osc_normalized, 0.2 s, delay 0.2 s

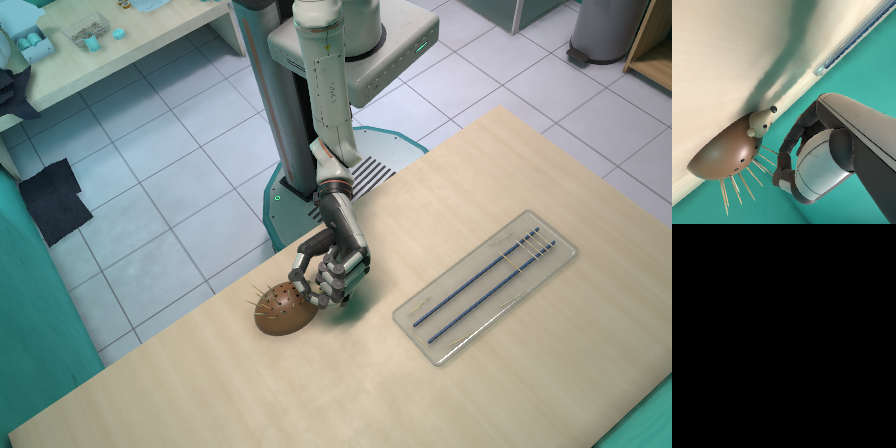R 424 -527 83, 8 -100 -1, 94 8 -33, 0, tips 24 58 155, 27 73 156, 9 61 100, -14 58 89, -31 56 80. Base. Camera 821 -728 954, -44 34 -83, 73 68 -11

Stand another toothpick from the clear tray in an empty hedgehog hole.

[-0.010, -0.005, -0.020, 0.000, 0.000, 0.000, 0.99, 0.000, 0.000, 0.000, 0.000, 0.000, 0.000, 0.000, 0.000, 0.000, 0.000, 0.000, 0.000, 0.000, 0.000, 0.000, 0.000, 0.000, 0.000]
